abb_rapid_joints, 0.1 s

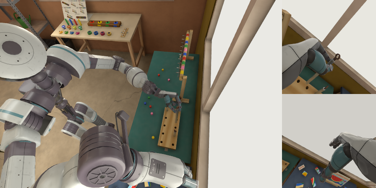R joints 112 49 -66 95 -105 96 -138, 711 -265 745, 0 0 -100, 100 0 0, 119, tips 21 -14 152, 30 130 154, 6 130 155. L joints 25 44 -30 114 8 -35 118, 720 171 307, 54 -77 -34, -82 -58 0, 2, tips 21 -41 153, 24 -72 155, 9 -54 83. Torso joints 561. Base. Camera 717 -313 1253, -24 50 -83, 96 26 -13
T_ROB_R: MoveAbsJ [111.9,49.2,-66.3,94.9,-105.0,96.1,-138.4], vmax, fine, tool0;
T_ROB_R: g_MoveTo 119.0;
T_ROB_R: Set_thumb [21.3,-13.6,151.9];
T_ROB_R: Set_index [30.0,129.6,153.6];
T_ROB_R: Set_middle [5.7,130.3,154.5];
T_ROB_L: MoveAbsJ [25.2,44.1,-29.9,113.9,7.9,-35.3,117.8], vmax, fine, tool0;
T_ROB_L: g_MoveTo 1.9;
T_ROB_L: Set_thumb [21.4,-41.2,152.9];
T_ROB_L: Set_index [24.0,-72.5,155.1];
T_ROB_L: Set_middle [8.9,-54.5,82.7];
Set_torso [560.5];
Set_base [0.0,0.0,0.0];

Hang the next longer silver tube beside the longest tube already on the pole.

T_ROB_R: MoveAbsJ [111.9,49.2,-66.3,94.9,-105.0,96.2,-138.3], vmax, fine, tool0;
T_ROB_R: Set_thumb [21.2,-13.5,151.9];
T_ROB_L: MoveAbsJ [20.7,48.4,-23.7,118.5,8.6,-38.0,120.3], vmax, fine, tool0;
T_ROB_L: g_MoveTo 0.0;
T_ROB_L: Set_thumb [22.6,-49.2,150.5];
T_ROB_L: Set_index [25.1,-64.2,152.7];
T_ROB_L: Set_middle [8.9,-54.5,79.5];
Set_base [-0.1,0.1,0.0];
